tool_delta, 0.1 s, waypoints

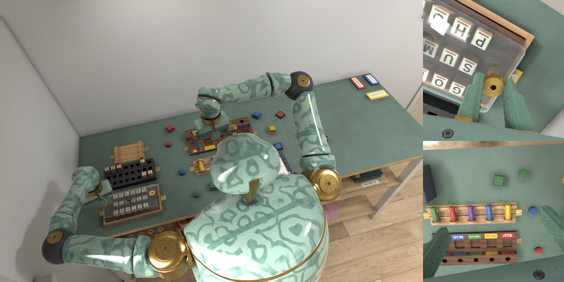R -47 820 666, 0 100 0, -91 0 -42, 110. L -513 1069 560, 0 100 0, -88 0 -47, 23. Base. Camera 1140, -5 77 63, 100 6 0

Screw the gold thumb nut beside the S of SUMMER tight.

R500500500 L499499501500500580492 B500500500
